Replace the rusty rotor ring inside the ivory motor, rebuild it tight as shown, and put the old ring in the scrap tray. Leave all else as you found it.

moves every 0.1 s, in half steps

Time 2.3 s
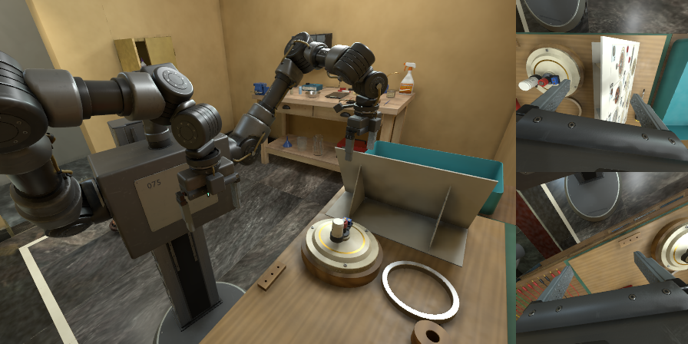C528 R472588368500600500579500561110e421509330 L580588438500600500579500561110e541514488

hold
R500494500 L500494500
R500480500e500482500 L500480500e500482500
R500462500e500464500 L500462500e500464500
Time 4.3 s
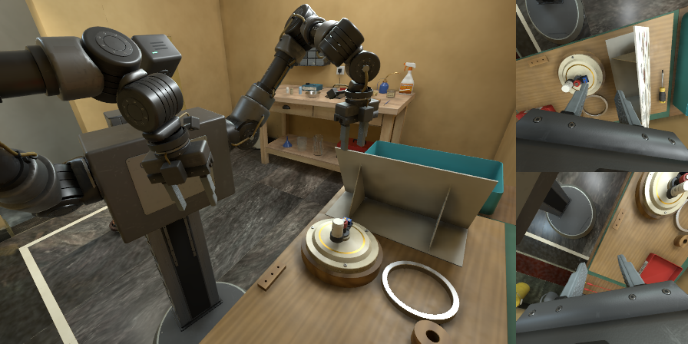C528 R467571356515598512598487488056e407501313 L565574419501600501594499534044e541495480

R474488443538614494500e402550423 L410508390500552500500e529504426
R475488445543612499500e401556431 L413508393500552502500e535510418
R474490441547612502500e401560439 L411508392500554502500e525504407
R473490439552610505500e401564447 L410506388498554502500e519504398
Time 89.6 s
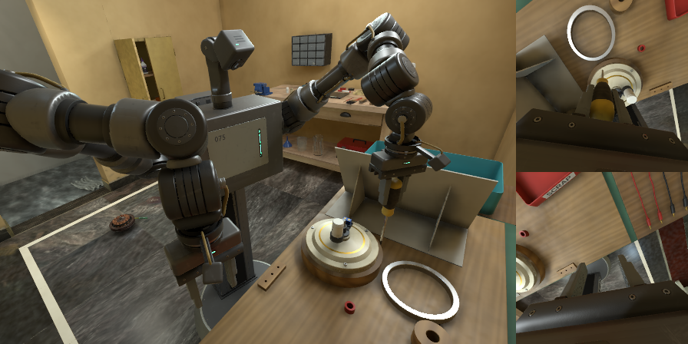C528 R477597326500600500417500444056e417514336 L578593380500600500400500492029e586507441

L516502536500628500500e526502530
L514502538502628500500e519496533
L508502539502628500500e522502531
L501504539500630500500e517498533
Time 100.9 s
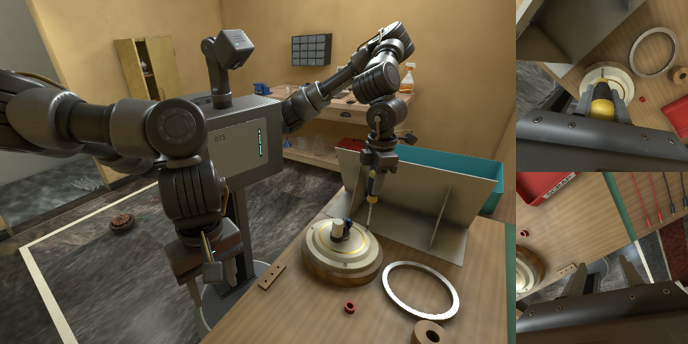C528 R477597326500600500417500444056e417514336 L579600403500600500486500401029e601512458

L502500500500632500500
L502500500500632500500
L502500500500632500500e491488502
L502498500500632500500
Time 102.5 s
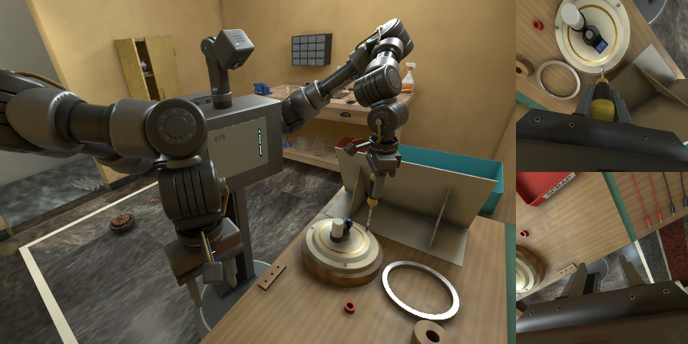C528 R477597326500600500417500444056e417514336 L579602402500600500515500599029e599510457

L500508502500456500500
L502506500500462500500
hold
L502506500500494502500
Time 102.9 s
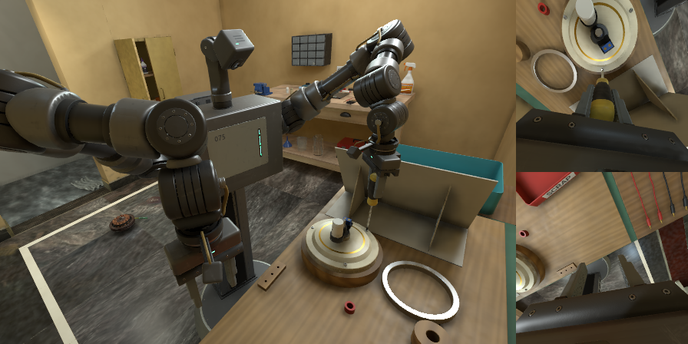C528 R477597326500600500417500444056e417514336 L579602402501600500496500600029e599511457

hold
L500506500500498500500
hold
hold
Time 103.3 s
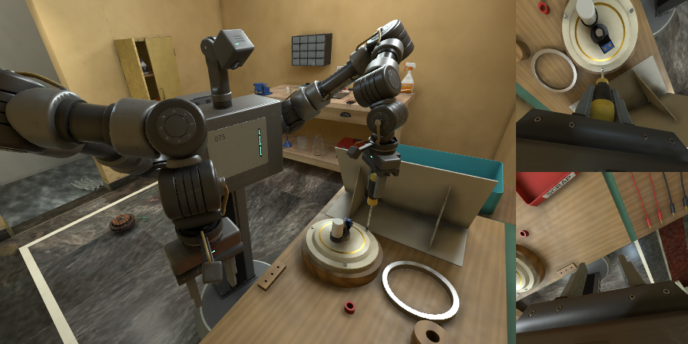C528 R477597326500600500417500444056e417514336 L579602402501600500495500600029e599511457

L502506500500452500500
L502506502500404502500
L503506503498376502500e511512505
L502506502498372500500
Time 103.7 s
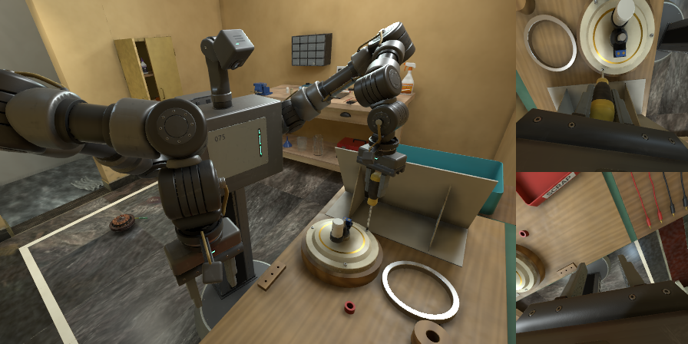C528 R477597326500600500417500444056e417514336 L579602402500600500439500579029e601512457

L500506502500372500500
L500506502500372500500
L500506502498372500500e508512502
L500506502498372500500
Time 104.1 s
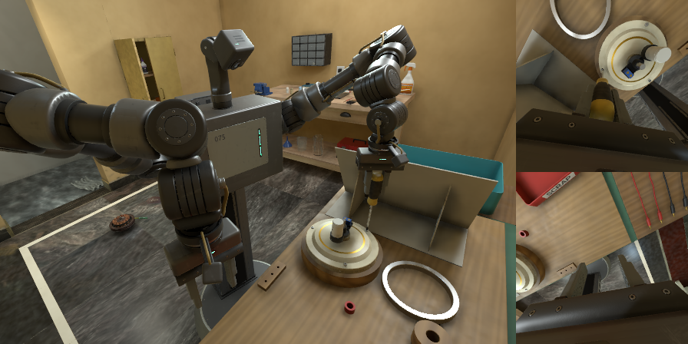C528 R477597326500600500417500444056e417514336 L579602403501600500400501506029e602514457

L500506502498372500500e508510502
L500506502498372500500
L500506500500372500500e507510497
L500506500500370500500
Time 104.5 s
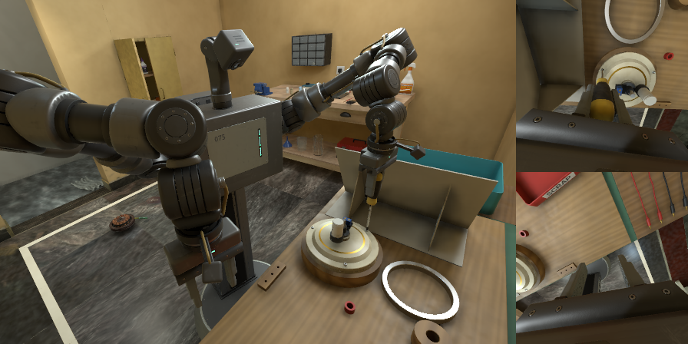C528 R477597326500600500417500444056e417514336 L579602403500600500430500428029e603516458

L500506500500372500500e505508497
L500506500498372500500
L500506500500372500500e499500496
L500506498500372500500e491490496
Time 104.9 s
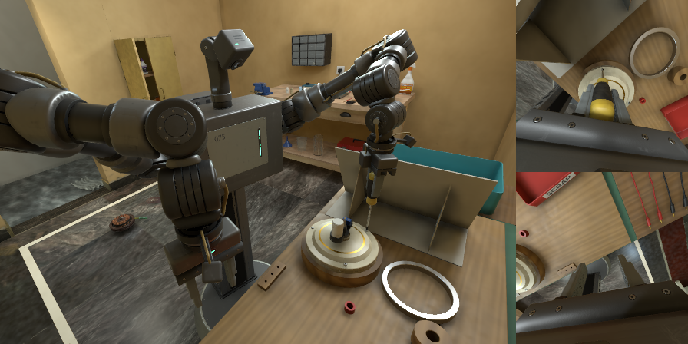C528 R477597326500600500417500444056e417514336 L578601403500600500508500400029e604517457

L500506498500372500500
L500506498500372498500e499502494
L500506498500372500500
L502506498500372500500e503508495
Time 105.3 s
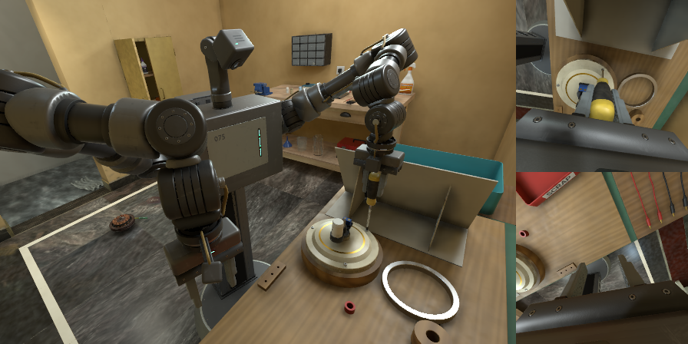C528 R477597326500600500417500444056e417514336 L578601402500600500581499441029e603516457

L502506498500372500500
L502506498500378500500e493492496
L502496498500420500500
L502488500500472500500
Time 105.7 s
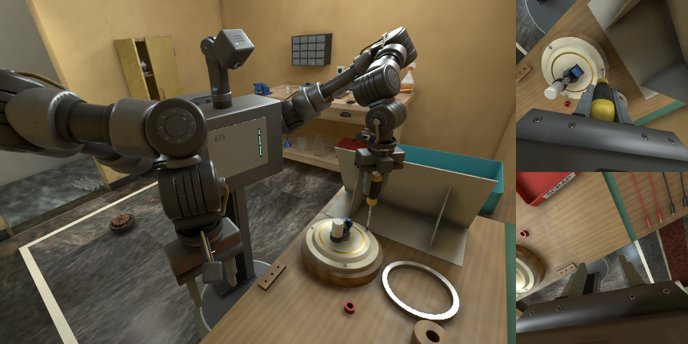C528 R477597326500600500417500444056e417514336 L578601402500600500600500503029e603515457

L500486502502540500500e488482506
L500490502500594500500e488482506
L498496502500626500500e491486504
L499498504500632500500
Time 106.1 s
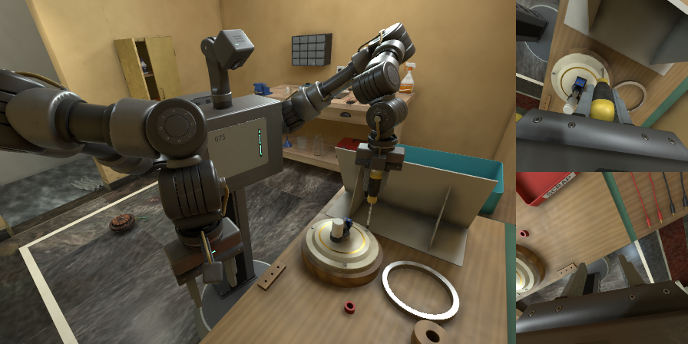C528 R477597326500600500417500444056e417514336 L578600402500600500583500444029e601512458

L500500502500632498500
L502500502500632498500
L502500502500632500500
L502498502502632500500
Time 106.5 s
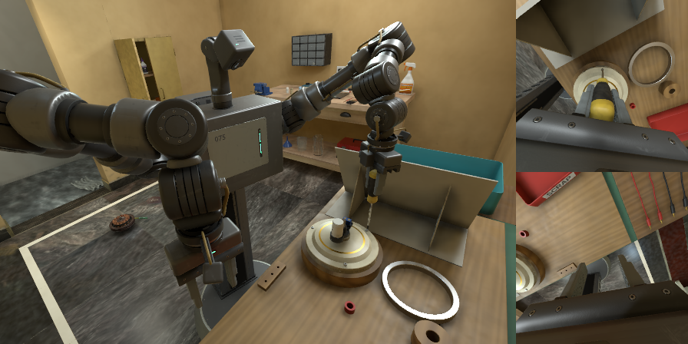C528 R477597326500600500417500444056e417514336 L578600403500600500508500400029e601512458

L502498502500632500500
L502500500500634500500e491488502
L502500500500632500500
L502498500500632498500
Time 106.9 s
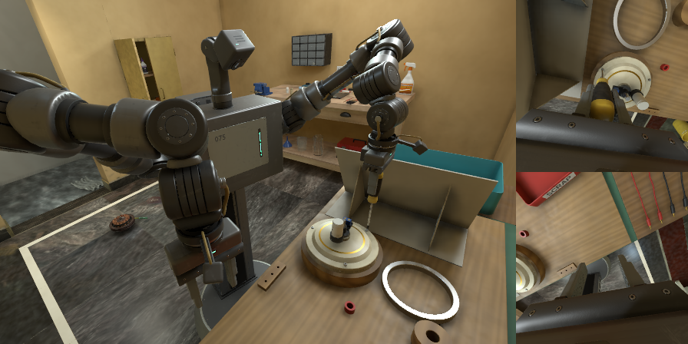C528 R477597326500600500417500444056e417514336 L579600403500600500427500431029e600510459

L502498500500632500500e493490503
L502500498500632500500
L502500498500632500500
L502500498500632500500e504506499
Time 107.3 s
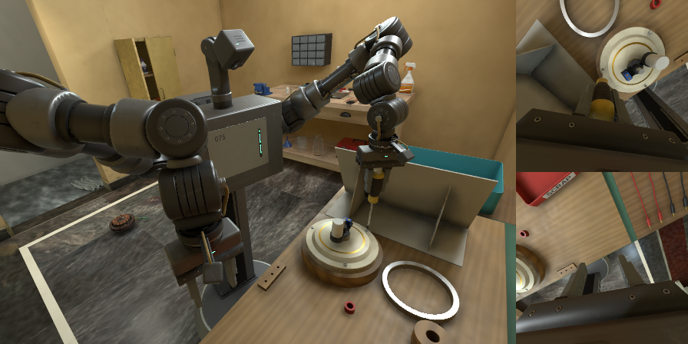C528 R477597326500600500417500444056e417514336 L579600403501600500401501514029e598509459

L500498498500632500500
L500500498500632500500
L498500498500632500500
L498500498502632500500
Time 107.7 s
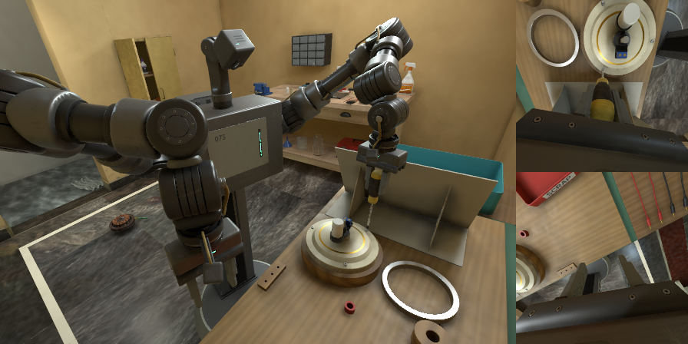C528 R478597326500600500417500444056e417514336 L579600402500600500449500586029e599509459

L498498498502634500500
L498500498500624500500
L498510500500584500500
L500518502500532500500
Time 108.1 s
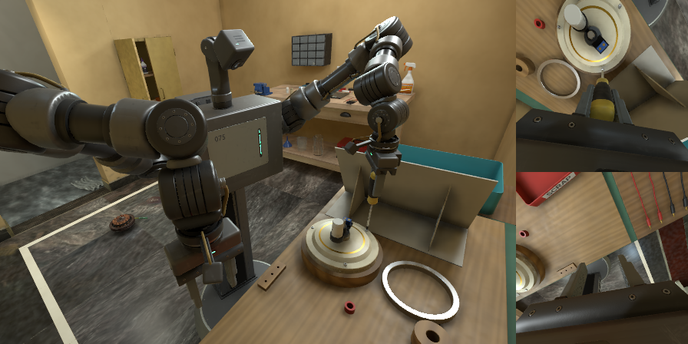C528 R477597326500600500417500444056e417514336 L579601402500600500516500599029e598509458

L500516502500482500500
L500508500500448500500
L502506500500414500500
L502506502500390502500e508510502
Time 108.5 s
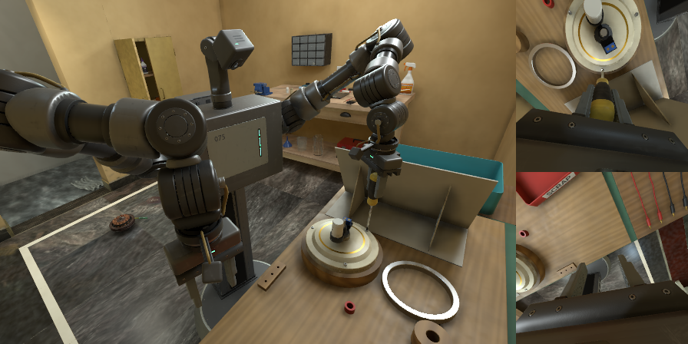C528 R477597326500600500417500444056e417514336 L579601402501600500476500597029e599510457

L502506502498376500500
L502506502498374500500
L502506502500372500500
L502506502500372502500e510512502
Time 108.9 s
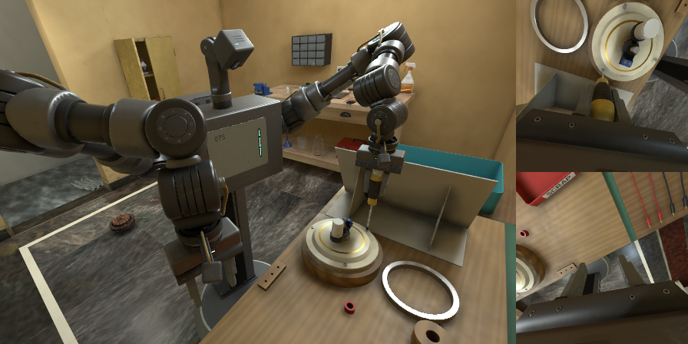C528 R477597326500600500417500444056e417514336 L579601402501600500412500547029e601512457

L502506502498372500500
L500506502498372500500
L500506502498370500500e509512498
L500506500500370500500
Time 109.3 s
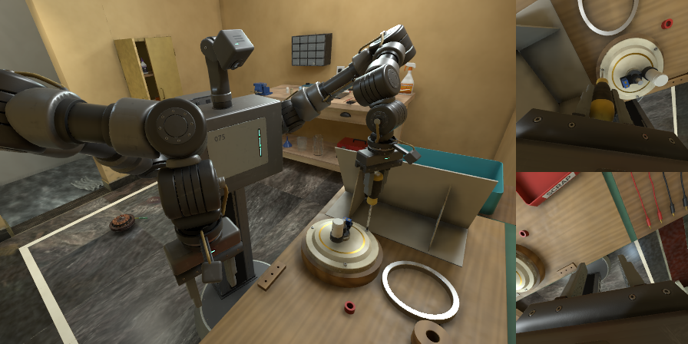C528 R477597326500600500417500444056e417514336 L579601403500600500407500464029e602514458

L500506500500372500500
L498506500500372500500e505510497
L500506500498372500500
L498506500498372500500
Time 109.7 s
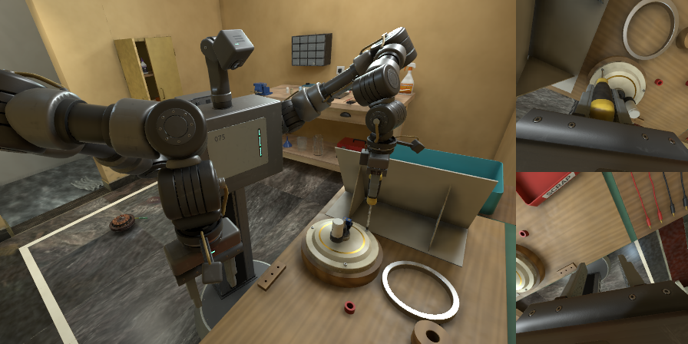C528 R477597326500600500417500444056e417514336 L578601403500600500466500406029e603515458

L500506498500372500500e505510495
L500506498500372500500
L500506498500372500500e501504494
L500506498500372500500e493492496
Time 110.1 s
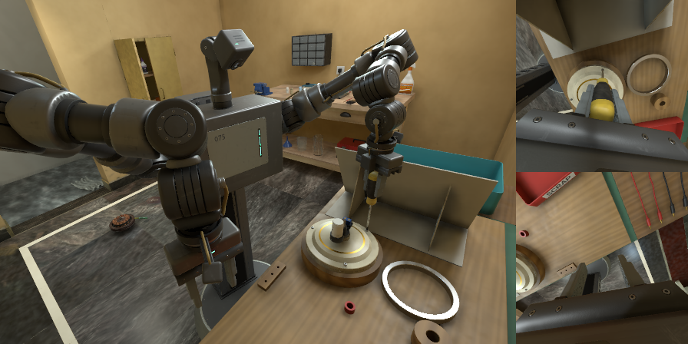C528 R477597326500600500417500444056e417514336 L578601402500600500549500413029e604517457

L500506498500372500500
L500506498500372500500e497500495
L502506498500372500500
L502506498500380500500
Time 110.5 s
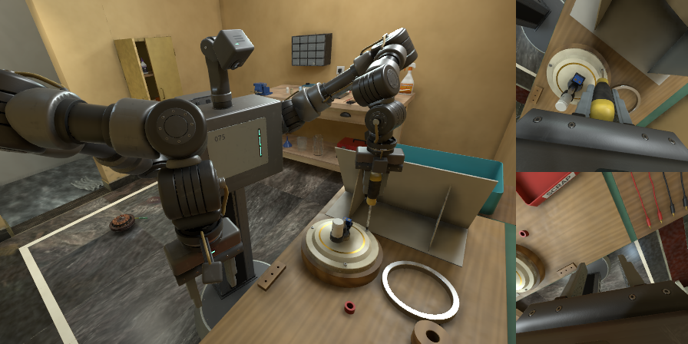C528 R477597326500600500417500444056e417514336 L578601402501600500598499479029e603516457

L502506498500418500500
hold
L502506500500490500500
hold
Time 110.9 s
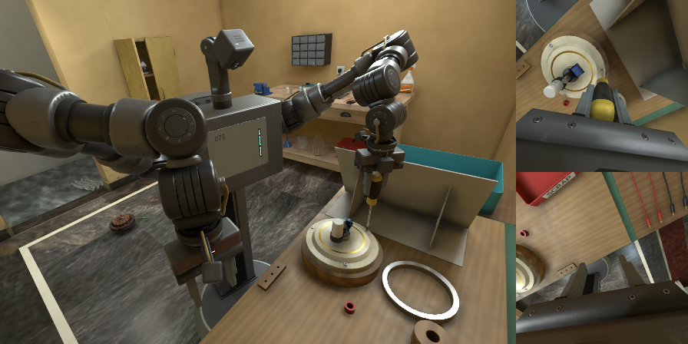C528 R477597326500600500417500444056e417514336 L578601402501600500600499505029e604517456

hold
L502496500e495492503
L502488500500508500500e492486507
L500486502500550500500e492484507
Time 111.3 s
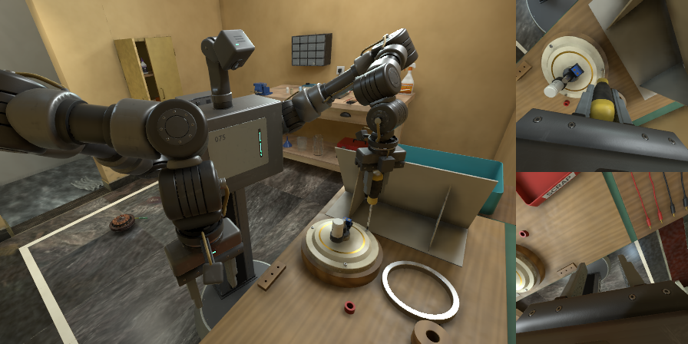C528 R478597326500600500417500444056e417514336 L579600402500600500600500500029e603516457

L497490503500596500500e493488505
L497496503500624500500e493490503
L500498502500630500500
L502500502500632498500
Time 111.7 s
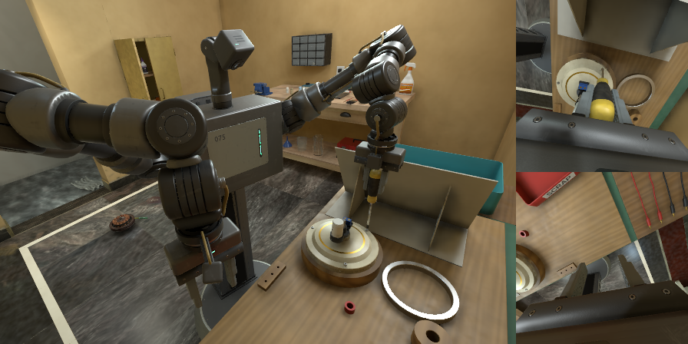C528 R477597326500600500417500444056e417514336 L578599402500600500569500427029e602514458

L502500502500632498500e493490503
L502500502502632500500
L500498502502632500500e493486505
L502498502500632500500
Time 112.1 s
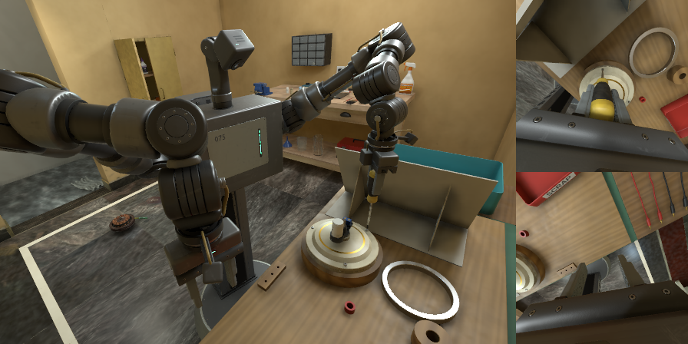C528 R477597326500600500417500444056e417514336 L578599403500600500486500401029e601512458

L502500502500632500500
L504500501500632500500e493490503
L502500500500632500500
L502498498500632500500
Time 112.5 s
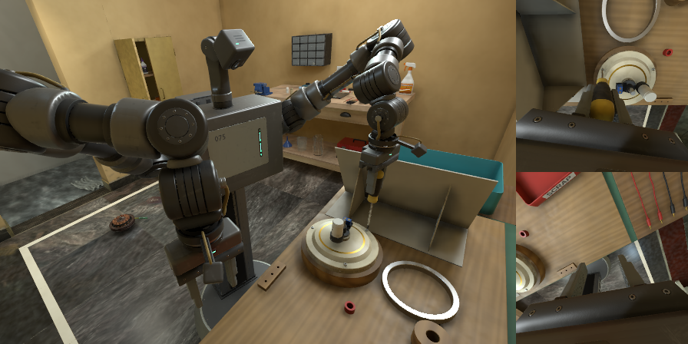C528 R478597326500600500417500444056e417514336 L579600403500600500414500450029e600510459

L502498498500632500500e491490502
L502498498500632500500
L500500498500632500500
L500500498500632500500e505506497
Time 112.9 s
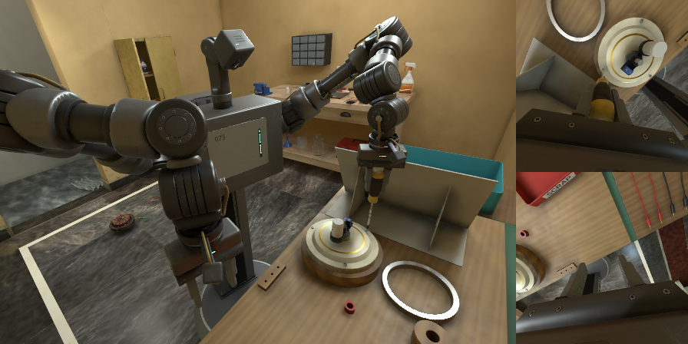C528 R477597326500600500417500444056e417514336 L579599402500600500407500536029e598509459

L500500498500632500500
L500500498500632500500
L498500498500632500500
L498498498500632500500
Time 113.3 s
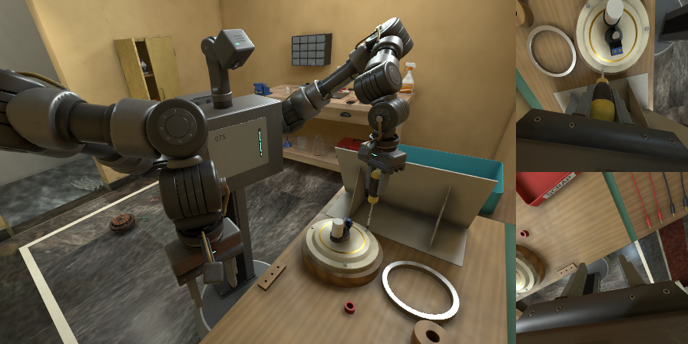C528 R478597326500600500417500444056e417514336 L579600402500600500470500595029e599509458

L498500500500624500500e503506497
L498510500500582500500
L500520500500532500500
L502516500500482500500
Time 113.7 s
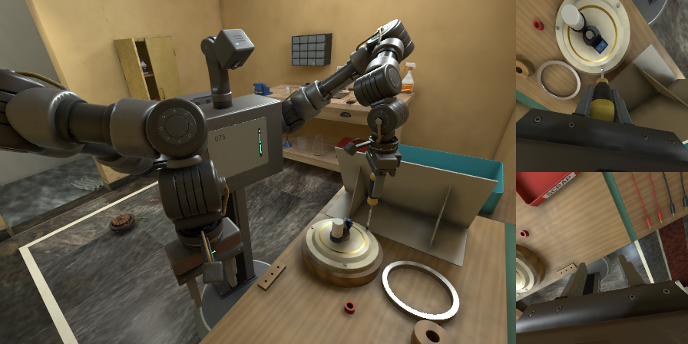C528 R477597326500600500417500444056e417514336 L579601402500600500516500599029e600510458

L500508500500448500500
L502508502500414500500
L502508502500390500500
L502506502500376500500e508512500
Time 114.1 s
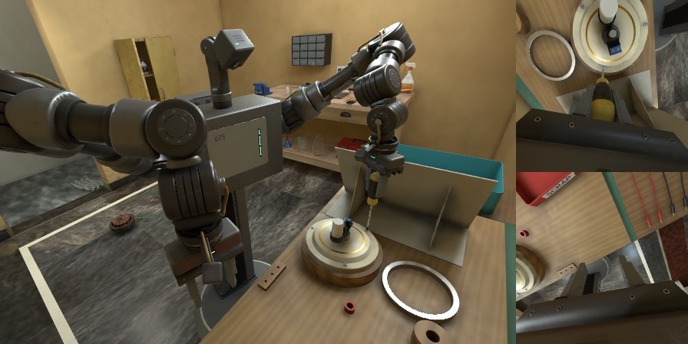C528 R477597326500600500417500444056e417514336 L579601402501600500457500590029e601512457

L502506502500372500500
L502506502500372500500
L502506502500372500500e510510502
L500506502498372500500e502500502
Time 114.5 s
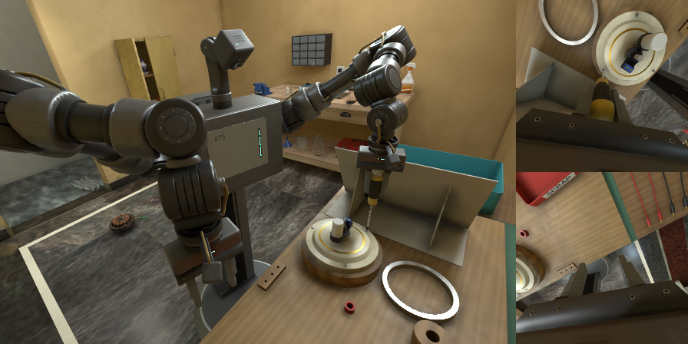C528 R477597326500600500417500444056e417514336 L579601402500600500404500527029e602514457

L499506504498372500500
L500506502498372500500e504504501
L500506500500370500500
L500506500500372500500
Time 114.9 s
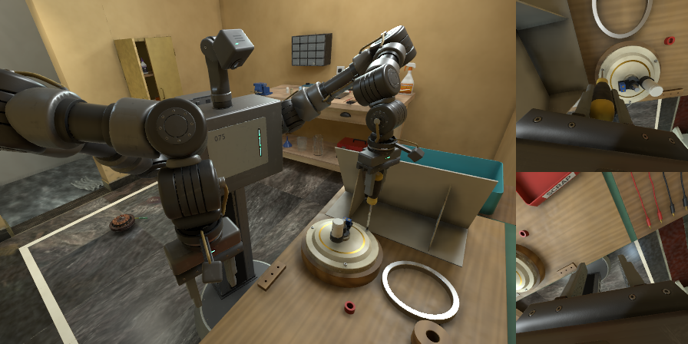C528 R477597326500600500417500444056e417514336 L579601403501600500417500445029e602514458

L498506500500372500500e505510497
L500506500498372500500
L498506500500372500500
L500506498500372500500e505510495
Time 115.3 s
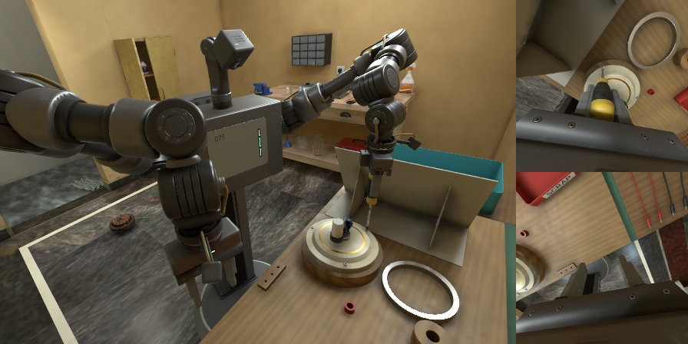C528 R477597326500600500417500444056e417514336 L578601403501600500487500401029e604516457

L500506498500372500500e501502496
L500506498500370500500e492490498
L500506498500372500500
L500506498500372500500e499500496
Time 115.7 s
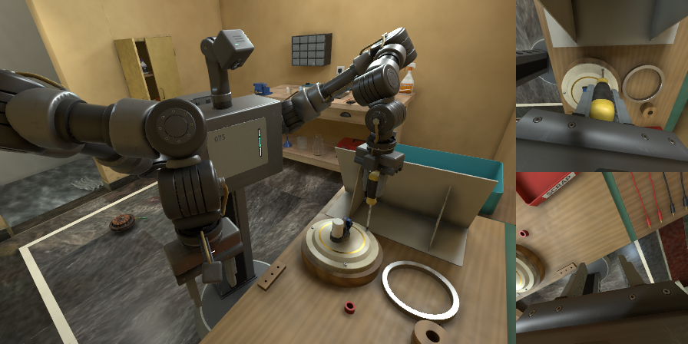C528 R477597326500600500417500444056e417514336 L578601402500600500566500425029e603515457

L500506498500372500500
L502506498500370500500
L502504498500380500500e503508497
L502496498500420500500
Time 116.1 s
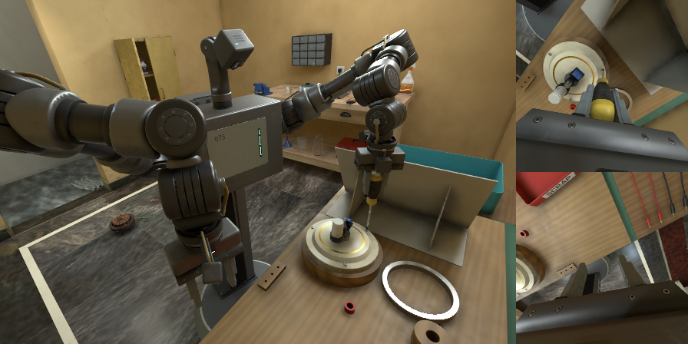C528 R477597326500600500417500444056e417514336 L578601402500600500600500497029e604517456

L502488500500472500500e488482506
L500486502500540500500e488478508
L498490502500596500500e488480506
L497496503500624500500e493488503
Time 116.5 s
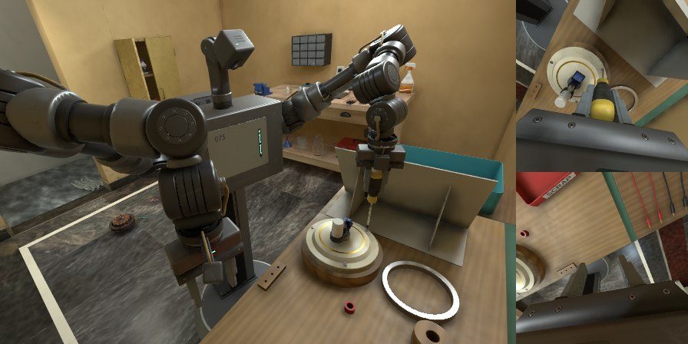C528 R477597326500600500417500444056e417514336 L578599402500600500593500464029e602514457

L500498502500632500500
L502500502500632500500
L502500502500632498500e493490503
L501498504500632498500
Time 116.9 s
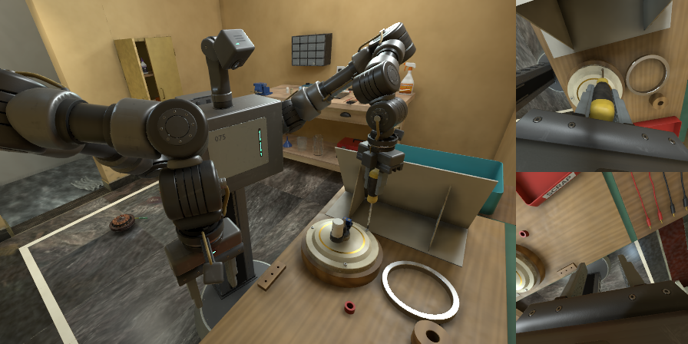C528 R478597326500600500417500444056e417514336 L578599402501600500530500405029e601512458

L500498502500632500500e491486504
L502500502502632500500
L504500501500632500500
L504500501500632500500e491490504
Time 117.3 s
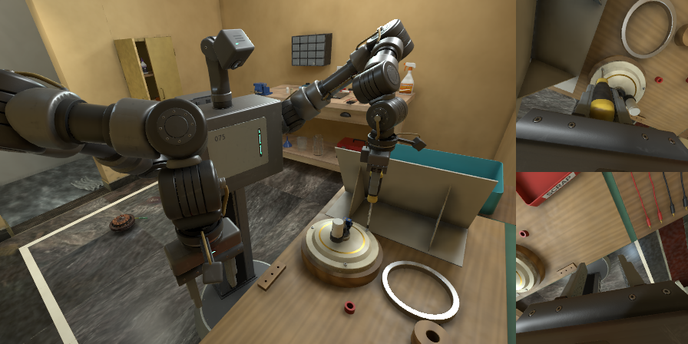C528 R477597326500600500417500444056e417514336 L579599403500600500444500417029e600510459

L502498500500630500500
L500498500500632500500
L500498498500632500500
L502500498500632500500e507506497
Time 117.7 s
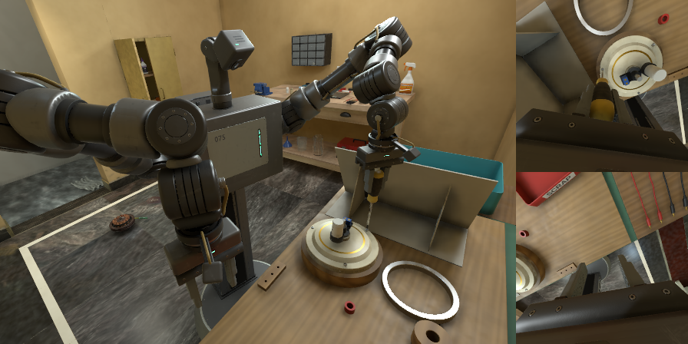C528 R477597326500600500417500444056e417514336 L579599403500600500400500492029e598509459

L502500498500632500500
L502500498500632500500
L500500498500632500500
L498498498500632500500
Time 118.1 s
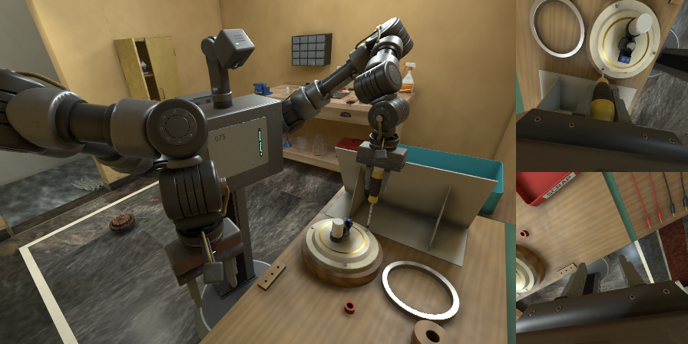C528 R478597326500600500417500444056e417514336 L579599402500600500432500573029e599509459

L498498498500632500500e501504496
L498500498500632500500
L500502498500622500500
L500510500500582500500
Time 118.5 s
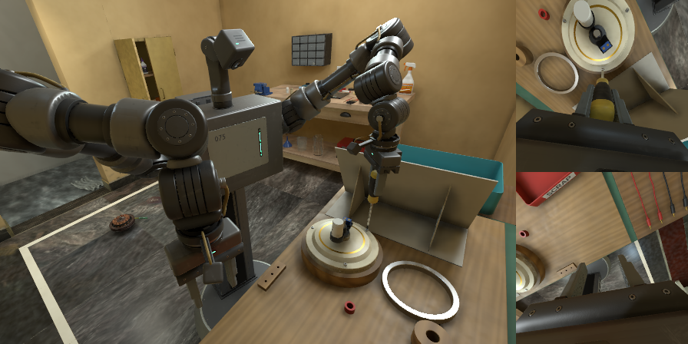C528 R478597326500600500417500444056e417514336 L579600402500600500510500600029e599509458

L500518500500532498500
L498516502500482500500
L500508500500456500500
L502506500500462500500
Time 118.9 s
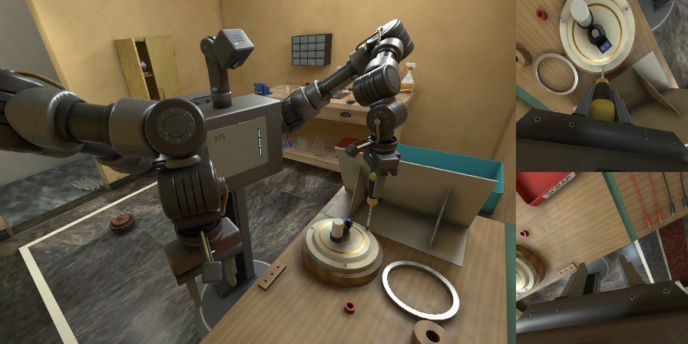C528 R477597326500600500417500444056e417514336 L579601402501600500499500600029e600510457

hold
hold
L500506500500498500500
hold
hold
